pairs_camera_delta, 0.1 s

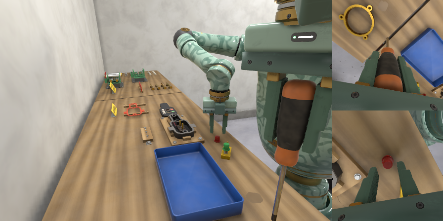R 191 71 707, 5 93 36, 98 1 -18, 32. L 144 28 222, 5 93 36, -68 -23 69, 29. Base. Camera 375, -5 -93 -35

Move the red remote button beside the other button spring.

R: position x=+1 y=+16 z=+6 | L: position x=+0 y=+0 z=+0 grip=-29 | base forward=+0 left=+0 turn_left=+0.0
